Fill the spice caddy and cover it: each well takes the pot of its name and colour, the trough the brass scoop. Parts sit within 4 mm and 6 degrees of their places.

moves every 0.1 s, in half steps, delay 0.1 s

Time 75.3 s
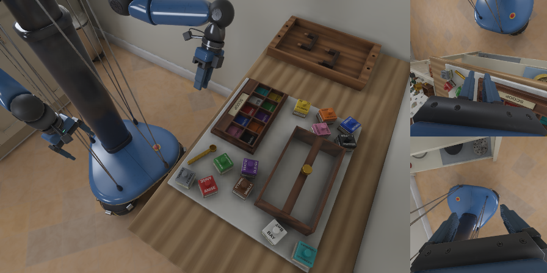C559 R385693354517598505451513413094e318596390 L492658388469587462550548572021e434609439

R409572536508508525500 L457514449533440559500
R413576536510508527500 L459512449539442559500
R421578535513508529500 L464508451543448554500
R429576532513508529500 L466506455545452550500
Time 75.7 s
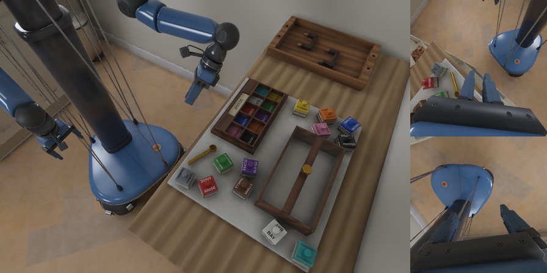C559 R365710362498599511444508418094e322596393 L483661377447578466493535593021e442608435

R442564527512506527500 L471504462540460541500
R456548522512506521500 L477502472533470531500
R473528514507504513500 L486500483520482518500
L495498494507492507500
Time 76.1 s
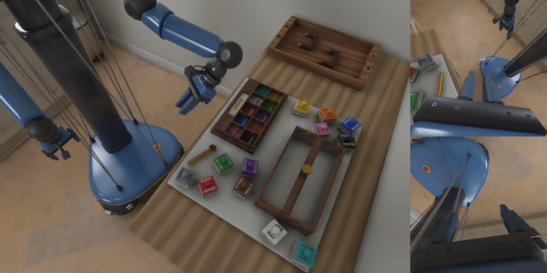C559 R353723368481596521439505421094e332601390 L477662369434570471462502592021e449607429

R498500500
hold
R500500500
B502499501
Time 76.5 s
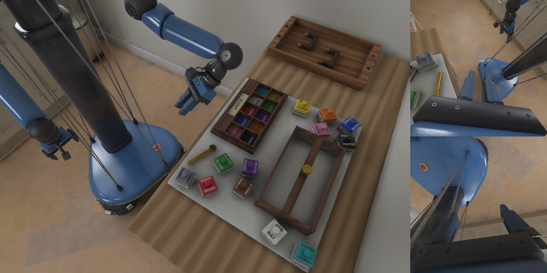C559 R353724368480596521439504421094e333602388 L476662369434569471460500592021e450607429

B508497505
B516495510
B523493515
B529491519
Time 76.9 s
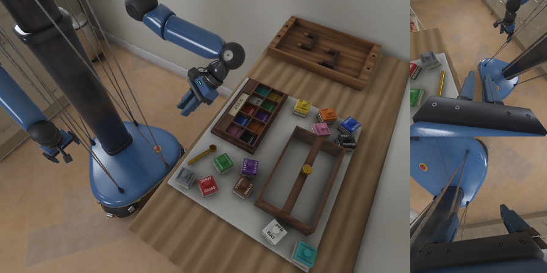C559 R356724364479596520440504420094e335602384 L479661367435569469458501591021e451607427

R502500496502500502500 B534489522
R502500498 B537488523
B538488524
B537489525
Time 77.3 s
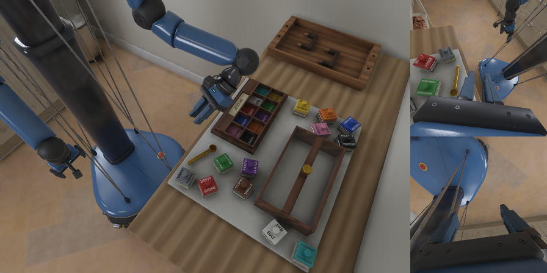C559 R367724347477595519446504416094e344602368 L490662359437569465452500588021e457607418

B535489524
B532490521
B528492518
B522493514
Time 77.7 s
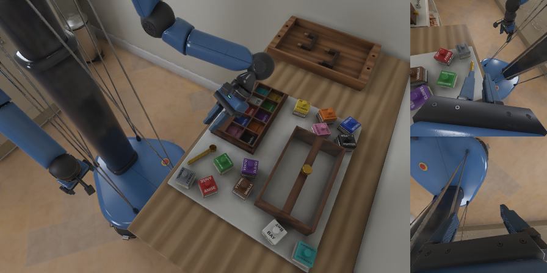C559 R379724332476595518452504412094e356602350 L502662352439569460446500584021e464607408

B515495510
B507497505
hold
hold
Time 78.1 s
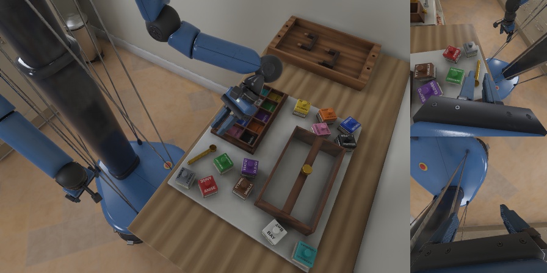C559 R385724326475595517454504411094e361602343 L506662350440569459444500583021e468607404

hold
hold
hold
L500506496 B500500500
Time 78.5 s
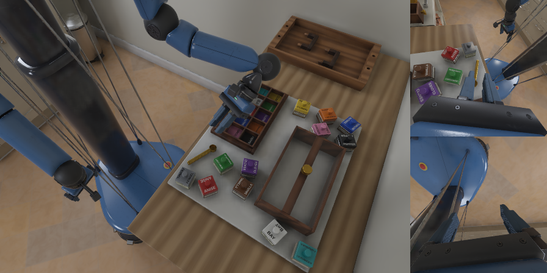C559 R384724327476595517454504411094e361602343 L505661351440569459444501583021e468607405

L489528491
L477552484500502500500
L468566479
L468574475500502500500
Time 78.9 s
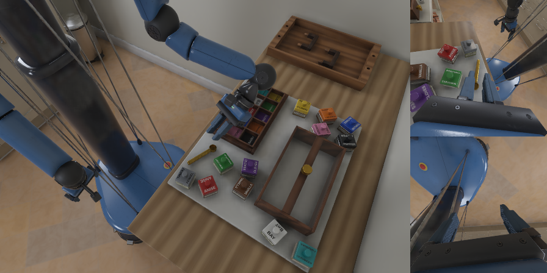C559 R384724327475595517454504411094e361602343 L502670348440569460444500583021e468607404

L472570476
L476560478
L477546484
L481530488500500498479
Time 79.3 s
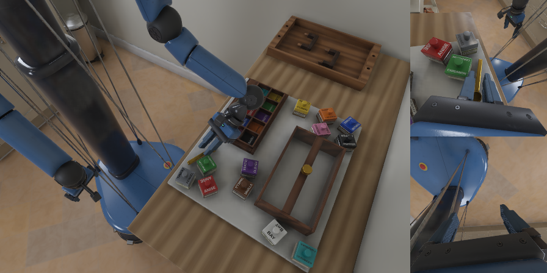C559 R384724327475595517454504411094e361602343 L495684343439568460445500584021e470606401

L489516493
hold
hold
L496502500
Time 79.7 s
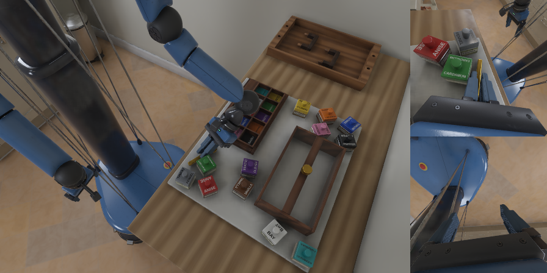C559 R384724327476595517454504411094e361602343 L494687341440569460445501584011e470606400

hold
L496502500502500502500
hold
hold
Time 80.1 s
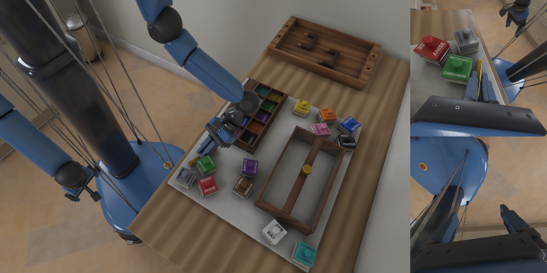C559 R384724327475595517454504411094e361602343 L494687341440569460445500583011e470606400

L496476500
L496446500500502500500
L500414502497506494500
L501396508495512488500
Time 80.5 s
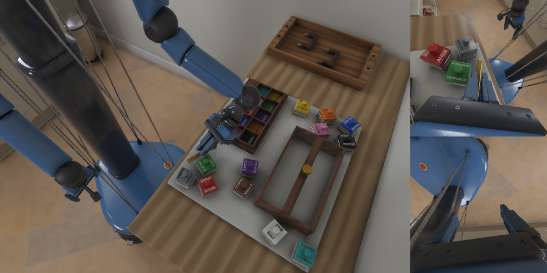C559 R384724327475595517454504411094e361602343 L493679341440569461446500584011e467607402

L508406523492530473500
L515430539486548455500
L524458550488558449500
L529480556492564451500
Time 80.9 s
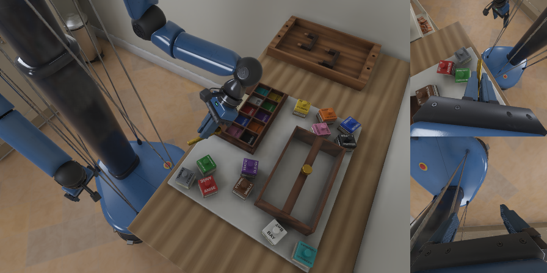C559 R384724327475595517454504411094e361602343 L496661347451582470472518594011e458608407

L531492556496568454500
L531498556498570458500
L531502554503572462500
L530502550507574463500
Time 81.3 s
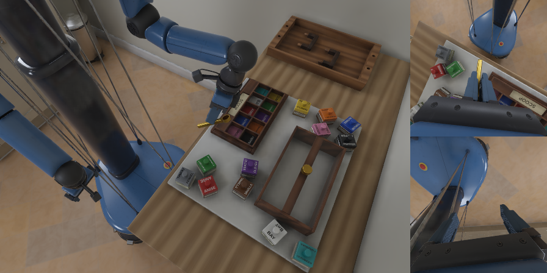C559 R384724327475595517454504411094e361602343 L502660360470595488530521593011e453609410

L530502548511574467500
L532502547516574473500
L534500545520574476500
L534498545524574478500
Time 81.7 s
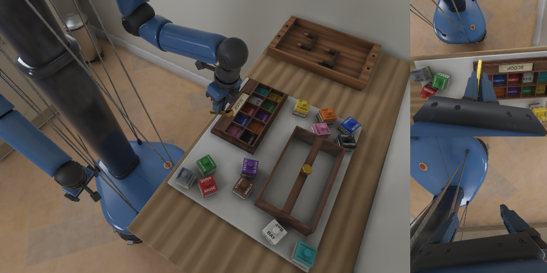C559 R384724327476595517454504411094e361602343 L509660370492599508578501562011e450609412

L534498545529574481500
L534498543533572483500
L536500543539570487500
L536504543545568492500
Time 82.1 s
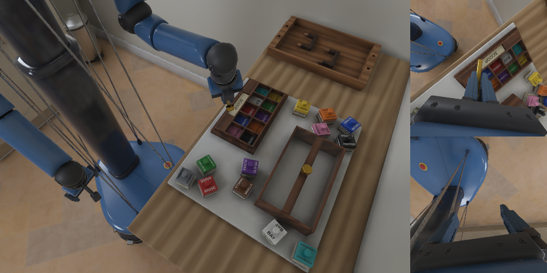C559 R384724327475595517454504411094e361602343 L517660380516594529598480509011e447609415

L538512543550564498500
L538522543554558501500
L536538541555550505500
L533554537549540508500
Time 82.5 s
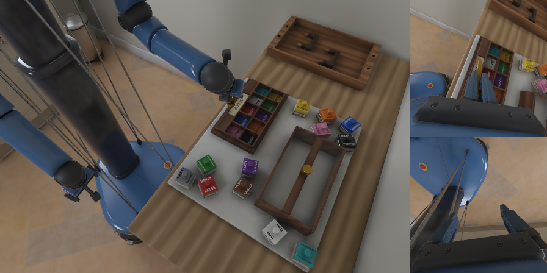C559 R384724327476595517454504411094e361602343 L525664390536578551589488457011e447609415

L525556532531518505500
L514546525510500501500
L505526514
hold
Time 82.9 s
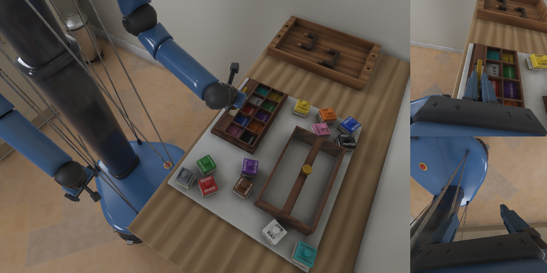C559 R384724327475595517454504411094e361602343 L530675396539569561584500446011e451609412

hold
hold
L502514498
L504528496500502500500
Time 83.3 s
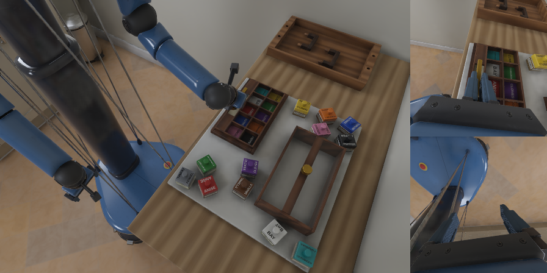C559 R384724327476595517454504411094e361602343 L530675397539569561584500446011e451609412

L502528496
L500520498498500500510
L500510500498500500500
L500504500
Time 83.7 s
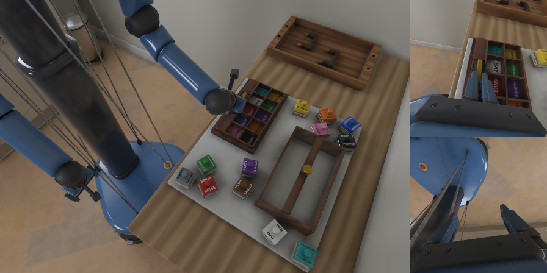C559 R384724327475595517454504411094e361602343 L530681396540569560584500445011e453609410

hold
hold
hold
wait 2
L497468494500502500500
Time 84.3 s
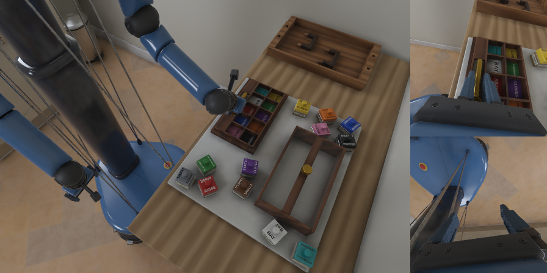C559 R384724327475595517454504411094e361602343 L530681396540569560583500445021e453609410

L497436486500506500521
L501424466502514500500
L507422443502524498500
L513434423502530498500
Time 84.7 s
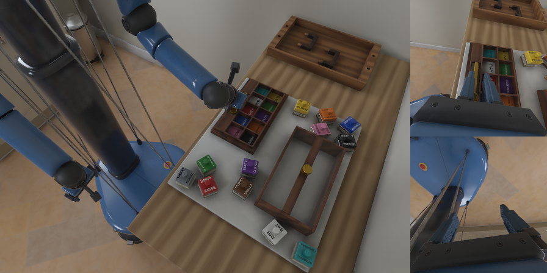C559 R384724327475595517454504411094e361602343 L530670392543569558580500440021e450609412

L518454408504534498500
L522464402502536498500
L522470406502536498500
L520472410502536498500
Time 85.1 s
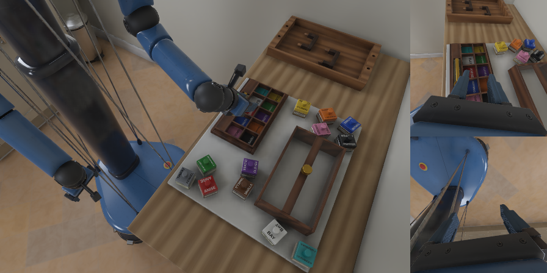C559 R384724327475595517454504411094e361602343 L534658373558567546563500422042e453609409

L517474414502536498500
L517474416500536498500
L517474418500536498500
L517474418500536498500
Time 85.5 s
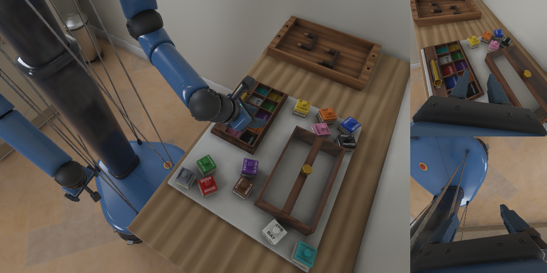C559 R384724327475595517454504411094e361602343 L539652353569566529539500408042e456608404

L517476420500536498500
L517476420500536498500
L515474420500536496500
L515474418500536496500
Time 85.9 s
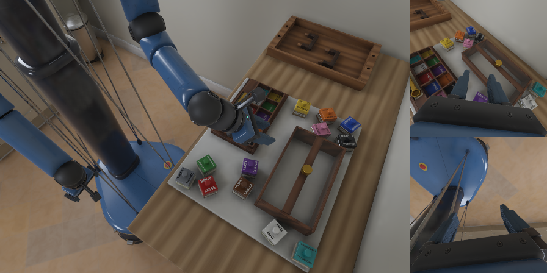C559 R384724327475595517454504411094e361602343 L543647335576565509512500401042e458608399

L515474418500536498500
L515474418498538498500
L515474416498538498500
L517474414500536498500
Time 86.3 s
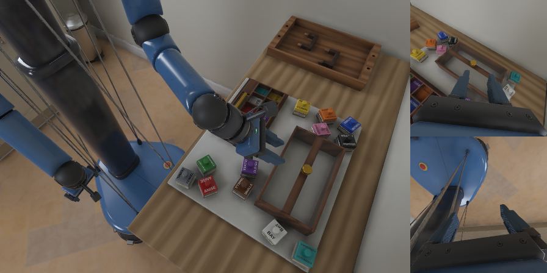C559 R384724327475595517454504411094e361602343 L546641317577563488484500401042e461606393

L518472410500536498500
L518470406498536498500
L518468402498536498500
L518468402498534498500
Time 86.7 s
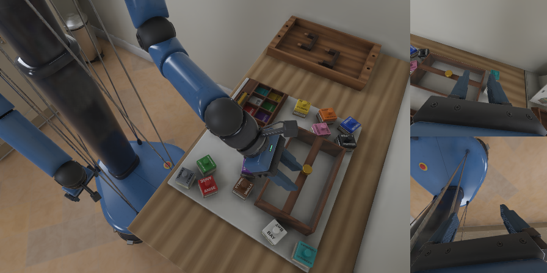C559 R384724327475595517454504411094e361602343 L550635297572561467458500409042e467603385

L518470404498530498500
L513476421498524498500
L509480443498516500500
L505490469500508500500
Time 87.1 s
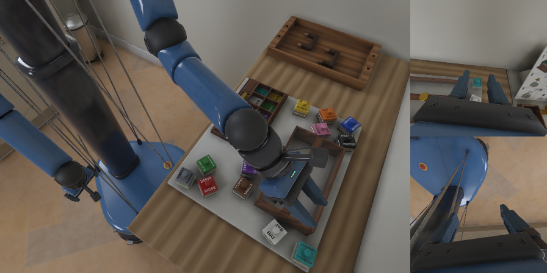C559 R384724327475595517454504411094e361602343 L554629276563560451438500421042e475597373

hold
hold
hold
hold
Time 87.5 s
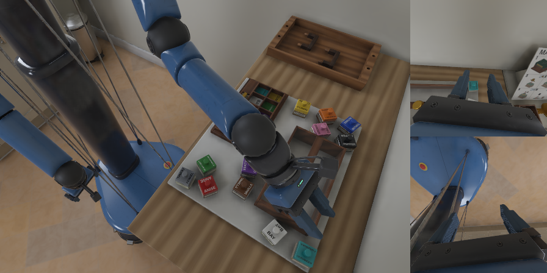C559 R384724327475595517454504411094e361602343 L555627272562560448436500424042e477595370

hold
R500502500 L500502500
R500512500e500512500 L500512500e500512502
R500524500e498526502 L498524500e500526502
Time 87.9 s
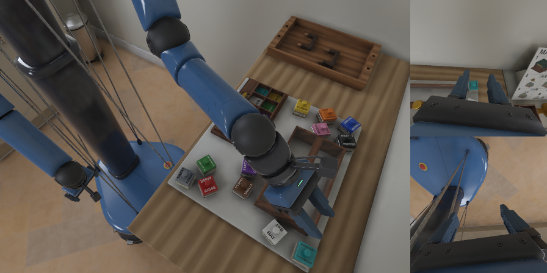C559 R384724327475595517454504411094e361602343 L555628272562560448436500424042e477595370

R500534500e498536502 L498536500e500538502
R500544500e504542498 L500544500e500540500
R500552500e507544493 L500550500e500540502
R500546500e504542496 L502546500e500540500
